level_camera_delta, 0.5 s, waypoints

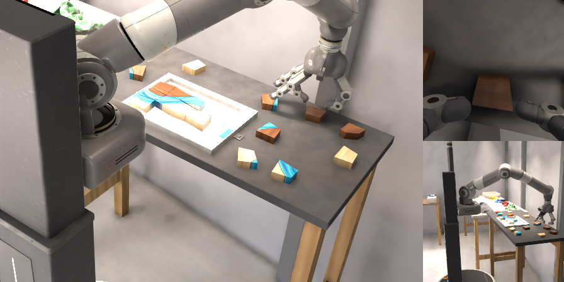R 371 874 1403, 0 100 1, -93 0 37, 48, tips 0 -37 158, 30 118 163, 0 34 160, -30 124 157. Base. Camera 926, 5 59 81, 100 -9 0

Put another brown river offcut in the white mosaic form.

R501528501499500500501t500500500i500507494m500500500r500499501 B500500500
